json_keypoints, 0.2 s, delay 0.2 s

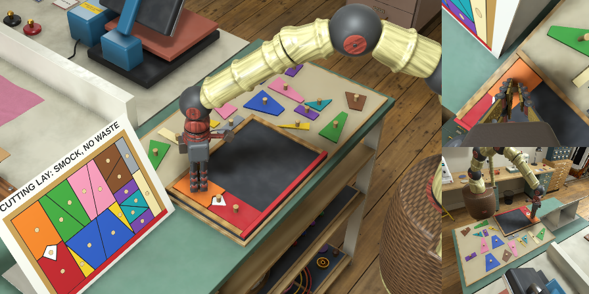R 584 396 53, 1 1 -100, 78 -63 0, 11. Base. Camera -300 1231 1354, 50 -52 -69, -73 -69 -1
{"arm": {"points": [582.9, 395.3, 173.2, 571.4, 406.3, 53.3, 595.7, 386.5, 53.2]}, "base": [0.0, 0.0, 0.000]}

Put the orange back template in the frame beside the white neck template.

{"arm": {"points": [580.9, 397.3, 169.1, 573.7, 404.6, 49.1, 589.2, 392.0, 49.1]}, "base": [0.1, 0.2, 0.000]}
